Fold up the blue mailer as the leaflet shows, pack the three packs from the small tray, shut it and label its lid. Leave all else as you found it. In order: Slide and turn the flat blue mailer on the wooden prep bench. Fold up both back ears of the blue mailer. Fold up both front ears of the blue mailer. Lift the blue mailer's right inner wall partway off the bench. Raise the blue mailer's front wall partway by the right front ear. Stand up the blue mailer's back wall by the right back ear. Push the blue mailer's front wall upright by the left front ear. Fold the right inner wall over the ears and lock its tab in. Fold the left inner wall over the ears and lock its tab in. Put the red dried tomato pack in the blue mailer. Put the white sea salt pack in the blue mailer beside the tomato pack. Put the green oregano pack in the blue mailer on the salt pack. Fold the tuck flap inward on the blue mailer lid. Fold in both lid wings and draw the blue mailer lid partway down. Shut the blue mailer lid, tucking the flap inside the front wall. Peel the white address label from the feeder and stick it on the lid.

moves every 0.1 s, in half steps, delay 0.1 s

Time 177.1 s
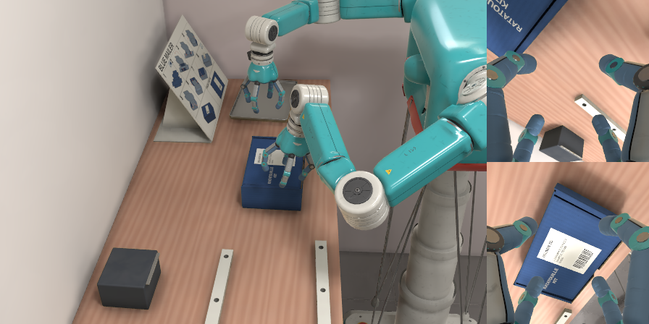C535 R507709617500600500590500456075t500456623i545500624m500545624r456500623e555660670 L517718544474597503596526487076t500545623i545500623m500456623r455500624e551686476

hold
L504496499
hold
L504496499
hold
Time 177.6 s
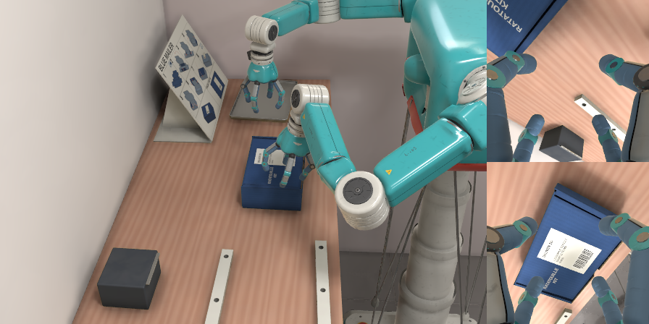C535 R507709617500600500590500456075t500456623i545500624m500545624r456500623e555660670 L517718544474597503596526487076t500545623i545500623m500456623r455500624e551686476

hold
hold
hold
hold
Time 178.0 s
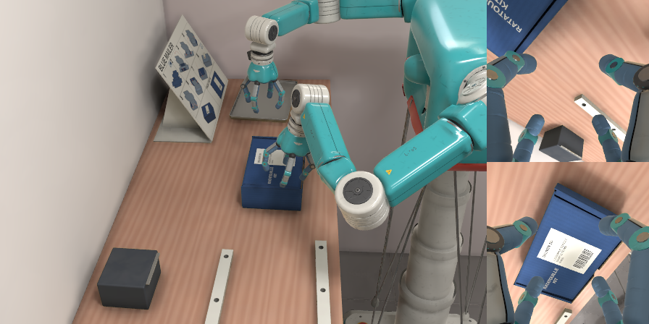C535 R507709617500600500590500456075t500456623i545500624m500545624r456500623e555660670 L517718544474597503596526487076t500545623i545500623m500456623r455500624e551686476

R502498499
hold
hold
hold
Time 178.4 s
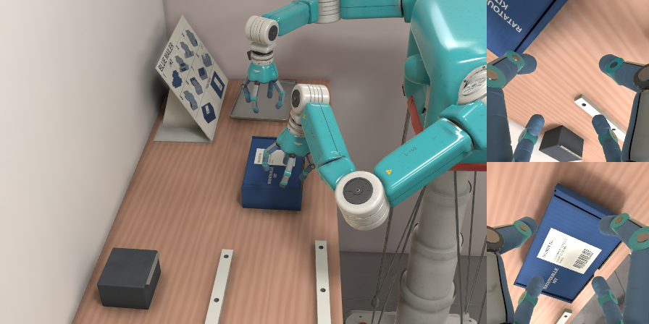C535 R507709617500600500590500456075t500456623i545500624m500545624r456500623e555660670 L517718544474597503596526487076t500545623i545500623m500456623r455500624e551686476

done
